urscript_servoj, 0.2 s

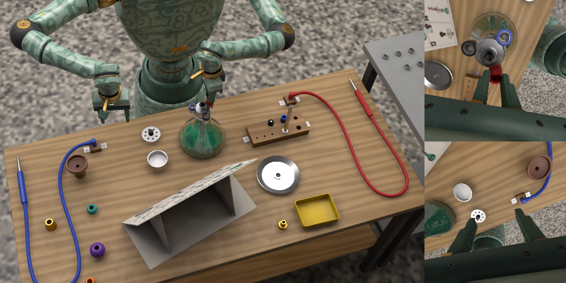R joints 112 61 -103 111 127 -104 95, 464 -301 254, 1 0 -100, -22 -98 0, 68. L joints 83 14 -71 100 127 -137 -137, 451 24 236, 1 1 -100, -100 -1 -1, 20. Torso joints 289. Base. Camera 1534 -367 1719, -51 19 -84, 31 95 3
servoj([1.9521, 1.0601, -1.7945, 1.9365, 2.2206, -1.8138, 1.6505]) # right
rq_move(98) # right
servoj([1.4448, 0.2450, -1.2424, 1.7422, 2.2209, -2.3940, -2.3887]) # left
rq_move(210) # left
set_torso([0.289])
set_base([0.000, 0.000, 0.0000])

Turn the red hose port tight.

servoj([1.9528, 1.0601, -1.7945, 1.9373, 2.2209, -1.8142, 1.6516]) # right
servoj([1.4441, 0.2435, -1.2426, 1.7415, 2.2194, -2.3928, -2.3885]) # left
rq_move(175) # left
set_base([0.000, 0.000, -0.0001])
